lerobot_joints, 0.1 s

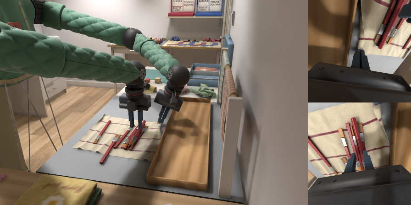R joints 88 48 -110 111 -100 71 -17, 702 -219 52, 0 0 -100, 99 -15 0, 22. L joints 74 10 -90 71 -88 92 -34, 790 -115 27, -34 3 -94, -94 10 34, 2. Torso joints 715. Base. Camera 875 -1063 494, -11 92 -38, 99 12 -1
{"right_j1.pos": 88.1, "right_j2.pos": 48.4, "right_j3.pos": -109.8, "right_j4.pos": 111.2, "right_j5.pos": -100.0, "right_j6.pos": 70.5, "right_j7.pos": -16.9, "right_grip.pos": 20, "left_j1.pos": 73.6, "left_j2.pos": 10.1, "left_j3.pos": -90.2, "left_j4.pos": 71.3, "left_j5.pos": -88.4, "left_j6.pos": 92.4, "left_j7.pos": -34.4, "left_grip.pos": 2, "t1.pos": 714.6, "forward.pos": 0.0, "left.pos": 0.0, "turn_left.pos": 0.0}

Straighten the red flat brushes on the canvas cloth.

{"right_j1.pos": 88.0, "right_j2.pos": 51.3, "right_j3.pos": -110.2, "right_j4.pos": 113.2, "right_j5.pos": -100.9, "right_j6.pos": 70.3, "right_j7.pos": -19.0, "right_grip.pos": 20, "left_j1.pos": 73.6, "left_j2.pos": 10.1, "left_j3.pos": -90.2, "left_j4.pos": 71.3, "left_j5.pos": -88.4, "left_j6.pos": 92.4, "left_j7.pos": -34.4, "left_grip.pos": 5, "t1.pos": 714.6, "forward.pos": 0.0, "left.pos": 0.0, "turn_left.pos": 0.0}
